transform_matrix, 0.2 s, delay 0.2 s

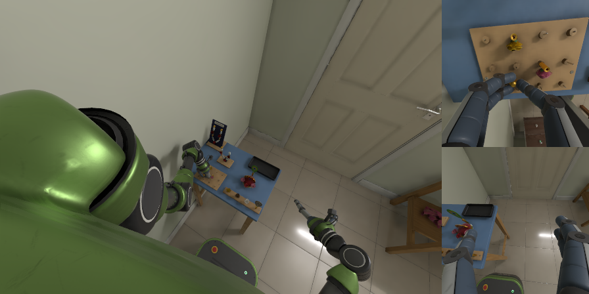R 465 -189 275, 76 11 -64, 14 -99 0, 126, tips 0 -75 146, 12 74 147, -12 74 147. L 429 374 35, 0 0 -100, -17 -98 0, 1, tips 0 10 146, 12 -8 146, -12 -9 147. Base. Head 32 56. Camera 93 39 1024, 47 30 -83, 54 -84 0
right matrix: 0.636 0.144 0.758 0.465 0.093 -0.990 0.110 -0.189 0.766 0.001 -0.643 0.275; gripper: 0.126; thumb: 0.000 -0.075 0.146; index: 0.012 0.074 0.147; middle: -0.012 0.074 0.147
left matrix: 0.985 -0.174 0.001 0.429 -0.174 -0.985 0.000 0.374 0.001 0.000 -1.000 0.035; gripper: 0.001; thumb: 0.000 0.010 0.146; index: 0.012 -0.008 0.146; middle: -0.012 -0.009 0.147
base: 0.000 0.000 0.000
head: 0.567 0.972

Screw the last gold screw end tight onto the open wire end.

right matrix: 0.636 0.144 0.759 0.465 0.093 -0.990 0.110 -0.189 0.766 0.001 -0.642 0.275
left matrix: 0.985 -0.173 0.001 0.428 -0.173 -0.985 0.000 0.375 0.001 0.000 -1.000 0.055; gripper: 0.000; thumb: 0.000 0.004 0.144; index: 0.012 -0.004 0.145; middle: -0.012 -0.004 0.145
head: 0.566 0.972
